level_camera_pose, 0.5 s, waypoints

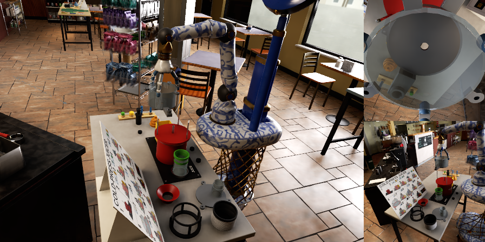R -52 482 1159, -1 100 0, -95 -1 -32, 137, tips 0 -78 148, 66 39 147, -65 38 147. Base. Camera 878, 4 50 87, 100 -9 0
R487621540499600500405499468137t500500500i500500500m500500500 B500500500

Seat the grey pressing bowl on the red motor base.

R503638532501600500406501466123t500529504i458475502m543477501
